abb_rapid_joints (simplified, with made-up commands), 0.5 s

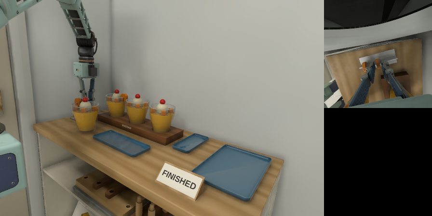R joints -32 53 11 69 -10 59 -51, 521 386 65, 0 1 -100, 100 8 0, 22. Torso joints 408. Base. Camera -2 -445 298, 77 59 -25, 62 -78 6
MoveAbsJ [-31.8,52.9,11.1,68.5,-9.9,59.3,-51.1], v10, fine, tool0;
g_MoveTo 22.0;
Set_torso [408.5];
Set_base [0.0,0.0,0.0];

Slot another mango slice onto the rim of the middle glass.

MoveAbsJ [-31.8,52.8,11.1,68.7,-9.9,59.2,-51.1], v10, fine, tool0;
g_MoveTo 10.0;
